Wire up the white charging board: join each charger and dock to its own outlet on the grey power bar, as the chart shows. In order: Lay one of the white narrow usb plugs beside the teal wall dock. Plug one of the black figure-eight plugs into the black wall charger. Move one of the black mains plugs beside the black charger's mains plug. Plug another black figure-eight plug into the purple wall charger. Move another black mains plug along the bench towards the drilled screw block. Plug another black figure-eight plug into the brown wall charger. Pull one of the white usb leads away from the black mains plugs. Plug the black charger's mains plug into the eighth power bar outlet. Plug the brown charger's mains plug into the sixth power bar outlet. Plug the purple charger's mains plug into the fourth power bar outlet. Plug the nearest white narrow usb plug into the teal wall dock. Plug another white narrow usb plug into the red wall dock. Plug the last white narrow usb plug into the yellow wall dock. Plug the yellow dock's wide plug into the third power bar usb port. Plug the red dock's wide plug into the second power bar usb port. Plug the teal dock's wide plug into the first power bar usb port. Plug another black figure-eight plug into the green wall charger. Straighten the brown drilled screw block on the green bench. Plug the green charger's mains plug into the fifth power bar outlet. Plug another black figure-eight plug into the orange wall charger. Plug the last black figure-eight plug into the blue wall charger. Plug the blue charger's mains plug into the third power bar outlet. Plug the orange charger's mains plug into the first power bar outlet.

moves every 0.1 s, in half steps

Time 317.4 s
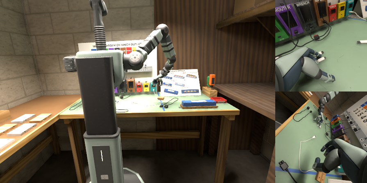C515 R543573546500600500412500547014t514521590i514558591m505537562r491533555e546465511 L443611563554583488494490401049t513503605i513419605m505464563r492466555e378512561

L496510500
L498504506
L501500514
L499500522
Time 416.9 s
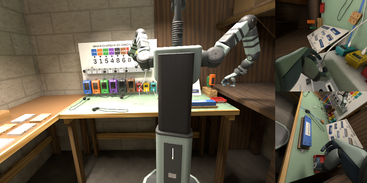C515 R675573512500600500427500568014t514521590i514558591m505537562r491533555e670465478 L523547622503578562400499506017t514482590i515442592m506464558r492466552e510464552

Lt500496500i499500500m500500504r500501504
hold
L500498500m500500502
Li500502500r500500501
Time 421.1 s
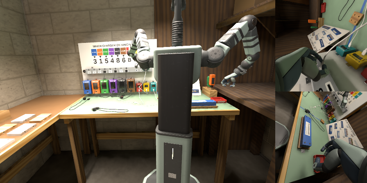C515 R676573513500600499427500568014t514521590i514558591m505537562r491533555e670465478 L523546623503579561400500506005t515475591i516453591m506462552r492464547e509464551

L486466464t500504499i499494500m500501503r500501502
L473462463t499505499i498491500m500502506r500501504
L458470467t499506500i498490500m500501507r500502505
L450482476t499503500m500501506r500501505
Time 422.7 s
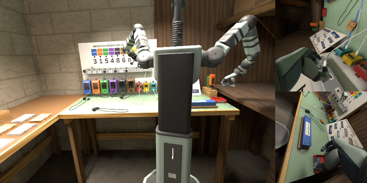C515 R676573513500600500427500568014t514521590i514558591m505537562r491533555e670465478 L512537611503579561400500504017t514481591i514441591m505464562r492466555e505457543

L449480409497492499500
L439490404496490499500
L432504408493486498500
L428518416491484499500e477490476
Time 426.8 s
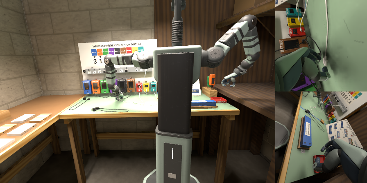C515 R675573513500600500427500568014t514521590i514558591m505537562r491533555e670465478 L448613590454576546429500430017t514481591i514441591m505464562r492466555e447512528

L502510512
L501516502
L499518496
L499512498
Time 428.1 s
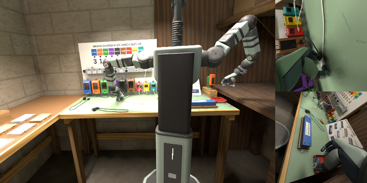C515 R675573513500600500427500568014t514521590i514558591m505537562r491533555e670465478 L449616593454575547429501430010t514477590i514445592m505464562r492466555e446517524

Li501505500
Lt501498500i501505500
Lt501498500i501505500
Lt501500500i500501500
Lt500499499i500503499m500499499
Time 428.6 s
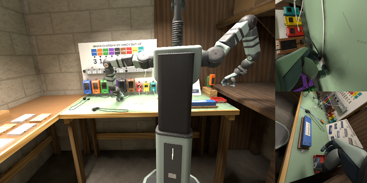C515 R675573512500600500427500568014t514521590i514558591m505537562r491533555e670465478 L449616593454575547429501430007t514475591i515448592m505464562r492466555e446517524

Lt501496498i501505498m501500497r500500498
Li501505498
L498502494m500500497r500500497
L498496494m500500497
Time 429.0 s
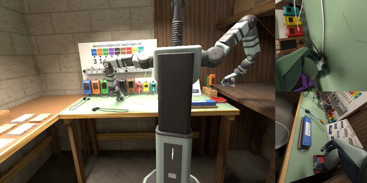C515 R675573513500600500427500568014t514521590i514558591m505537562r491533555e670465478 L449616593454575547429501430006t515474590i515449591m506464559r492466553e446517524

L498490494r500500498
L499484496t500497499m500500497r500500498
L501482497t500498499i500503499
L501486497m500499499r500499499
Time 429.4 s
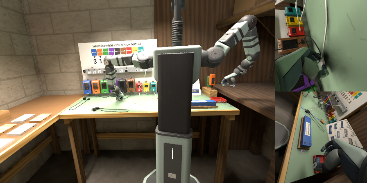C515 R675573513500600500427500568014t514521590i514558591m505537562r491533555e670465478 L449614592454576547429500430006t515475590i515449592m505464556r492466551e447514527

hold
L499498498m500500501
hold
L501496496t500497499i501504499m500500501r500500501
L507482483500502500500t500493498i501507497e507478508
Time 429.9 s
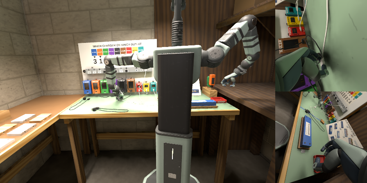C515 R675573513500600500427500568014t514521590i514558591m505537562r491533555e670465478 L449613591454576547429500430006t515475590i515449592m505463557r492465551e447512528

L517462469500506500500t501489495i502511494m500500499r500499499e514456523
L526440458500508500500t501488495i502512494m500500498r500500498
L534426449500510500500t502487494i503513493r500500498
L538418448500514500500t502485492i503514491m500500498r500500498
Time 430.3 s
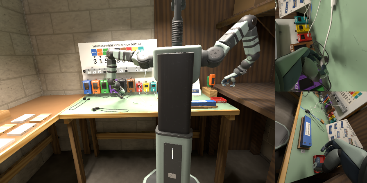C515 R675573513500600500427500568014t514521590i514558591m505537562r491533555e670465478 L454600583457576549425500434006t514475591i515450592m505463555r492465549e452500534

L543412452500516500500t502483491i503516490m500499498
L548412459499518498500t502481490i504517489
L551410464499522498500t503480488i504519487r499499499
L555410469499524498500t503478487i504520486e552422506
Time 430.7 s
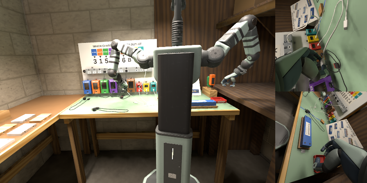C515 R675573513500600500427500568014t514521590i514558591m505537562r491533555e670465478 L465582575465577554416500445006t515475591i515450592m505462553r491464548e462484540

L557410475500526500500t503479487i504519486e556420497
L559410481500526500500t502479488i504519487e555414480
L561412486497528499500t502480488i504518487e562414476
L566416495497530499500t502481489i504518488
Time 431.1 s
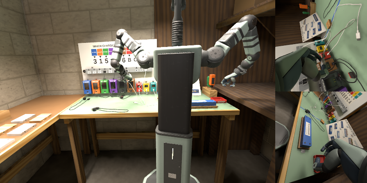C515 R675573512500600500427500568014t514521590i514558591m505537562r491533555e670465478 L478563572476577559407500462006t515474591i515450592m505462553r491464547e474466537

L571420504497532499500t502482490i503517489
L575426518497532499500
L577434530497534499500t502484492i503515491m500500499
L576444545499534498500t501489495i502511494r500500499
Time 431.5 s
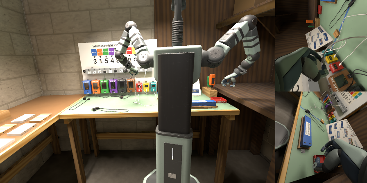C515 R676573513500600500427500568014t514521590i514558591m505537562r491533555e670465478 L494549577490578562401500485006t515474591i516450592m505462553r491464547e491454534

L571452557499532498500t501492496i501508496
L560468573498526501500
L549484587498520501500
L534500598499514498500t501491496i501509495
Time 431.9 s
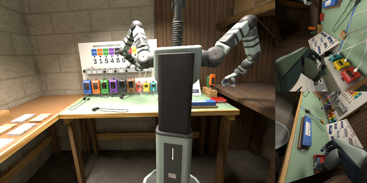C515 R676573512500600500427500568014t514521590i514558591m505537562r491533555e670465478 L507543593501579561400500502006t515475591i515450592m505462552r491464546e502453537

L521512603t501488495i502511494
L511514599502504499500t502486493i503513492
L508510594t502484492i503514491
L505504578t502483491i504516490
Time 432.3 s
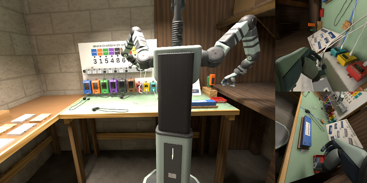C515 R675573513500600500427500568014t514521590i514558591m505537562r491533555e670465478 L510546614504579561400500506006t515475591i515450592m505462552r491464546e500461547

L502500556t502481489i504517488
L499498530
Lt501485492i503514491
Lt501490496i502510495
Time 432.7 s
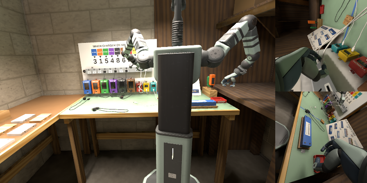C515 R675573513500600500427500568014t514521590i514558591m505537562r491533555e670465478 L510546620503579561400500505006t515475591i515450592m505462552r491464546e499465550

Lt501491496i502509495
hold
hold
L497500499
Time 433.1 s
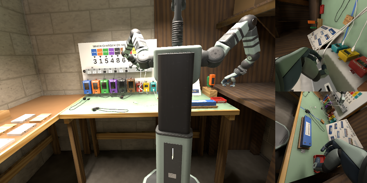C515 R675573513500600500427500568014t514521590i514558591m505537562r491533555e670465478 L510546620503579562400500505006t515475591i516450592m505462552r491464546e499465550

hold
L497500497
hold
hold
hold
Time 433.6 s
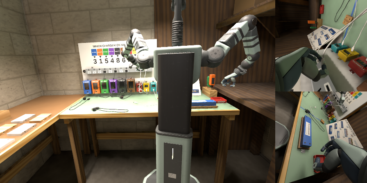C515 R675573512500600500427500568014t514521590i514558591m505537562r491533555e670465478 L510546620503579562400500505006t515475591i516450592m505462552r491464546e499465550

L505498509505504509500
L508498518509506516500
L509498520508504512500
L508496518
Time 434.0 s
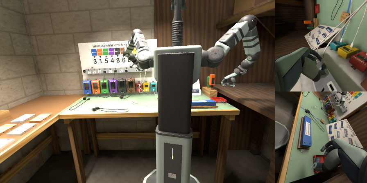C515 R675573513500600500427500568014t514521590i514558591m505537562r491533555e670465478 L511546623500576565401493508006t515475591i516450592m505462552r491464546e503465551

L502498514
L499498509
L497500505500500500500
L497498505
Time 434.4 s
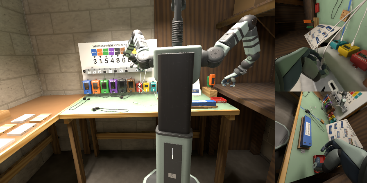C515 R675573513500600500427500568014t514521590i514558591m505537562r491533555e670465478 L511546626499576565401493508006t515475591i516450592m505462552r491464546e503466552

L501498502
L503500503t501488495i501511494
L503502503501500502500t501486493i501513492
L501500504501500504500t501484492i502515491
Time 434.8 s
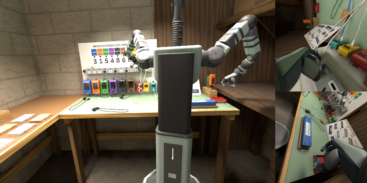C515 R675573512500600500427500568014t514521590i514558591m505537562r491533555e670465478 L512546626499576565401492508006t516475591i516450592m505462552r491464546e503466552

L499500504501500502500t501482490i502516489
L497498505501500497500t502484492i499515491
Lt503482491i501516489
Lt503480489i503518488
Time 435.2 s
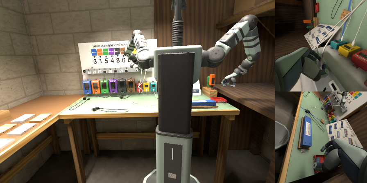C515 R676573512500600500427500568014t514521590i514558591m505537562r491533555e670465478 L512546626499576565401492508006t517475591i515450592m505462552r491464546e503467553

L496500508t501479488
hold
hold
Lt501480488
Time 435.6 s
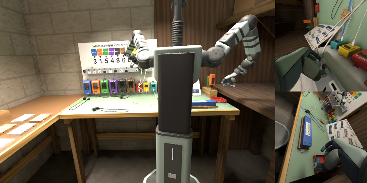C515 R676573512500600500427500568014t514521590i514558591m505537562r491533555e670465478 L512546626499576565401492508006t517475591i515450592m505462552r491464546e503467553

hold
L496500506
L496498499503500503500
L494498496504500505500
L494498494504500505500
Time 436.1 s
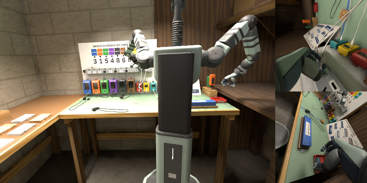C515 R676573513500600500427500568014t514521590i514558591m505537562r491533555e670465478 L511546626498575567401490508006t517475591i515450592m505462552r491464546e504466552

L494498496506500504500t500481489
L497498497t500483491i504516490
L498498501t499488494i502512494
Lt499492496i502508496r500499500
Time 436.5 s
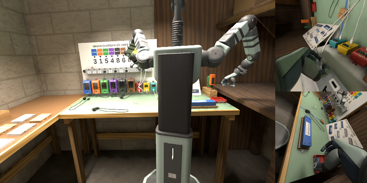C515 R675573512500600500427500568014t514521590i514558591m505537562r491533555e670465478 L511546626496573568401488508006t516475591i515450592m505462552r491464546e505465552

L497498503
L497500505t499490496i502509495
L497500505t499491496
L499500504t499488495i501511494r500501500
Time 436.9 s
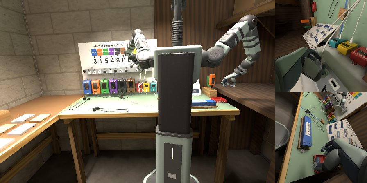C515 R675573512500600500427500568014t514521590i514558591m505537562r491533555e670465478 L511546627497573568401488508006t515475590i516450592m505462552r491463546e504466552

Lt500486493i502513492
Lt500484491i503515490
Lt501482490i504517489
Lt501480489i504519487
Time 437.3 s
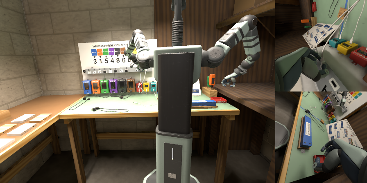C515 R675573512500600500427500568014t514521590i514558591m505537562r491533555e670465478 L511546627496573568401488508006t516475590i515450592m505462552r491464546e504466552

Lt501479488
L497500505501500504500
L496500508
L495500510499500498500
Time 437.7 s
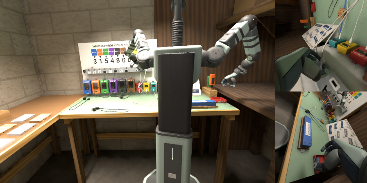C515 R676573512500600500427500568014t514521590i514558591m505537562r491533555e670465478 L511546627496573568401487508006t516474590i515450592m505462552r491464546e505466552

L495500510499500490500
L494502513501500497500t500480489
L494502513501500510500
L494502513502498506500t500481489i504518488
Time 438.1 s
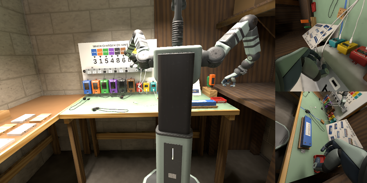C515 R676573512500600500427500568014t514521590i514558591m505537562r491533555e670465478 L511546627495573568401486508006t517474591i515449592m505462552r491464546e505466553

L494502513501498496500
L493502511
hold
hold
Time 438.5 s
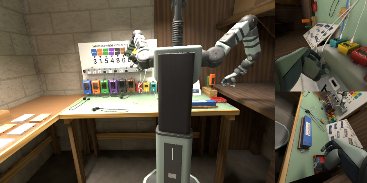C515 R676573512500600500427500568014t514521590i514558591m505537562r491533555e670465478 L511546627498573568401489508006t516474590i515449592m505462552r491464546e503467553

hold
L495504510501500508500
L497504511501500515500
L495504512501500504500
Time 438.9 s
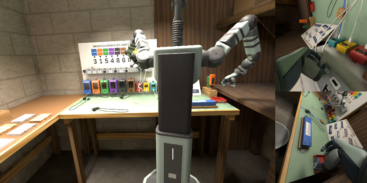C515 R676573512500600500427500568014t514521590i514558591m505537562r491533555e670465478 L511546628493573568402484508006t517474590i515449591m505462552r491464546e506466553

L495504512501500489500
Lt499480488i504519487
L495504510500500500500
L495504510500498506500
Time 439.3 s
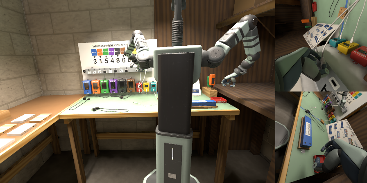C515 R675573512500600500427500568014t514521590i514558591m505537562r491533555e670465478 L511546628497573568401488508006t517474590i515449592m505462552r491464546e504467553

L497504509i504520487
hold
hold
L497502505t499484492i503515491
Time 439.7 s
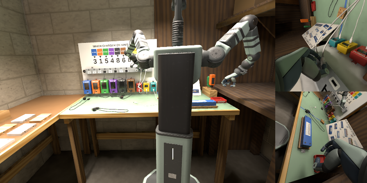C515 R676573512500600500427500568014t514521590i514558591m505537562r491533555e670465478 L511546628496573568401487508006t517474590i515449592m505462552r491464546e505467553

L498500501t499494498i501506498
L500500500t500501500i501500500
Li500499500
Lt500501500
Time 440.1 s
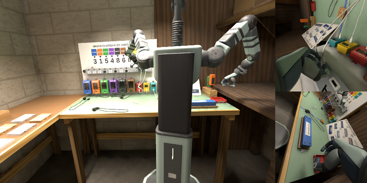C515 R676573513500600500427500568014t514521590i514558591m505537562r491533555e670465478 L511546628495573568401487507007t517476590i516449592m505462552r491464546e505466553

L497500499499500498500t499501500i499498500
L498500488496500493500t499504500i499497500
L497500478491498486500t498506500i499493500m500501503r500501503
L495502472488496483500t498504500i499495500m500501506r500501504
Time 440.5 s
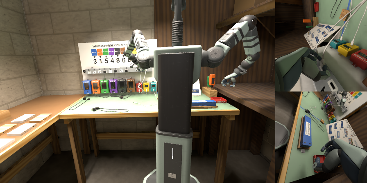C515 R676573513500600500427500568014t514521590i514558591m505537562r491533555e670465478 L511546625499576565400493507014t516480590i514444592m505463554r491465548e503466552

L496502474488496483500t499501500i500497500m500501507r500500505
L496500482t499498500m500501506r501501505
Lm500500504r501501504
L499500498499500498500m500500503r500501504
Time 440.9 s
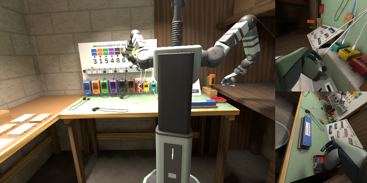C515 R675573513500600500427500568014t514521590i514558591m505537562r491533555e670465478 L511547623503579562400500506014t514479590i514442592m505464561r492466553e500466551

hold
L499500498500500500500
Lt500499500i500502500
L499498496t500496500i500505500
L498498494i500505500
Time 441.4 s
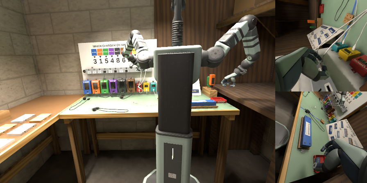C515 R675573513500600500427500568014t514521590i514558591m505537562r491533555e670465478 L511547623503579561400500506013t514479591i514443592m505464562r491466555e499466552

Lt500496500i500505500
Li501505500
Lt500498500i501505500
L498500501t500498500i501505500
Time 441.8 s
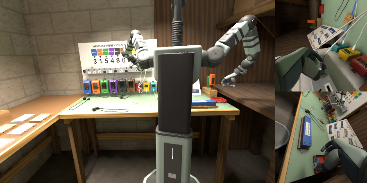C515 R675573513500600500427500568014t514521590i514558591m505537562r491533555e670465478 L511547622503579561400500506005t515474591i515450592m505464562r491466555e499466551

L499500503t500497500i500505500
L499498504t500497500i500505500
L499498509t500497500i500500499
L497498511t500496500i500499500
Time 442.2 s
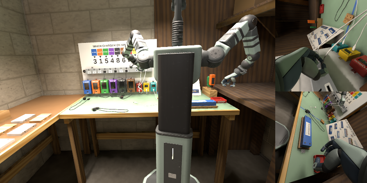C515 R675573512500600500427500568014t514521590i514558591m505537562r491533555e670465478 L511547623504579561400500506000t515472591i516454592m505464562r491466555e499467552

L497498516t500492496i502509495m500500499r500500499
L497498516t501485491i504518489m500500497r500500497
L497500516t502478484i505523481
L497500516503498501500i505522482m500500497
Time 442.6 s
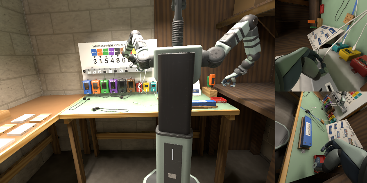C515 R676573512500600500427500568014t514521590i514558591m505537562r491533555e670465478 L511546623504579561400500506000t516471590i516454591m505464560r491466554e499467552

Li505522482m500500497r500500498
Lr500500498
Lm500500497r500500498
L494502519r500500498
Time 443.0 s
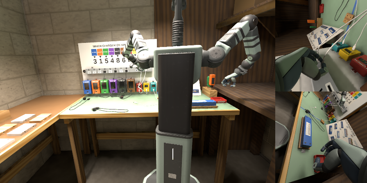C515 R676573512500600500427500568014t514521590i514558591m505537562r491533555e670465478 L511546623503579561400500506000t516470591i516454592m505464557r491466551e499467552

L492504521
L492504520m500500498r500499498
L492500520
hold
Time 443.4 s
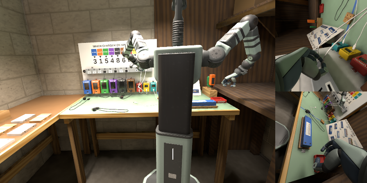C515 R676573512500600500427500568014t514521590i514558591m505537562r491533555e670465478 L511546624503579561400500506000t516470591i516454592m506464554r491465549e499468553

Lt502477483i505523481m500499499r500499498
hold
hold
L496502508t501487493i502513492
L497500499t500501500i500501500m500501500r500501501
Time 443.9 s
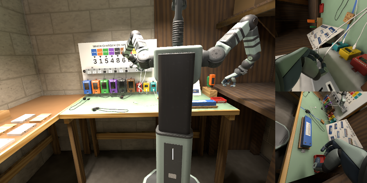C515 R676573512500600500427500568014t514521590i514558591m505537562r491533555e670465478 L511546624503579562400499505000t516470591i516454592m505463553r491464547e499468553

L499500496i500499500
L499498496t500501500
L498486486t500501500i500498500
L496474474t500502500i500498500
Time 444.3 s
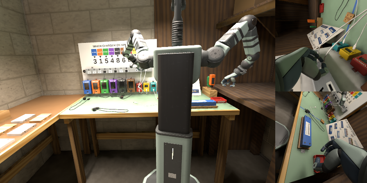C515 R675573513500600500427500568014t514521590i514558591m505537562r491533555e670465478 L511546623503579562400499505001t516471591i516453592m506464553r491465548e500466551

L486464464t500505500i499494500m500500502r500500501
L472464461t499507500i499491500m500500505r500501504
L458470467t498509501i498489500m500500505r500501505
L450480476t498506501m500500505r500501505
